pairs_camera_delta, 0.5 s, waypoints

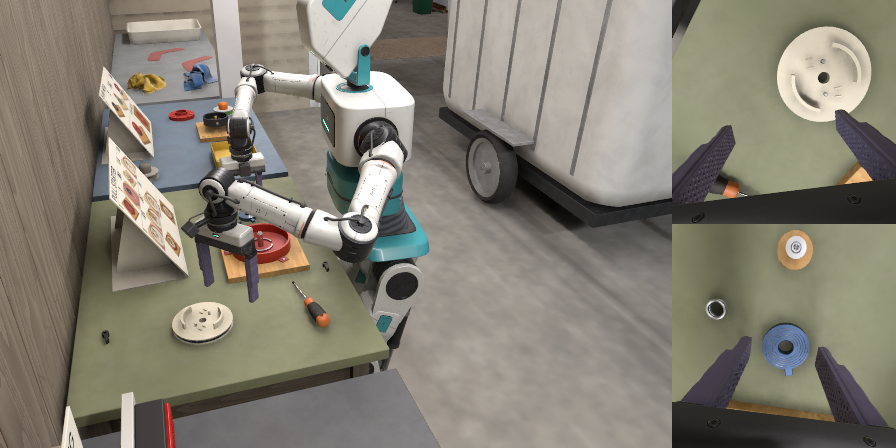R -281 -55 1803, 0 87 50, 95 -16 28, 74. L -239 145 1310, 2 87 50, -87 -23 43, 116. Base. Camera 1745, 0 -87 -50

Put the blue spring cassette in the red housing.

R: position x=+0 y=+0 z=+0 rotation rx=+0.0 ry=+0.0 rz=-0.1 | L: position x=-77 y=+44 z=+27 rotation rx=-0.2 ry=-5.6 rz=-2.2 | base forward=+0 left=+0 turn_left=+0.0
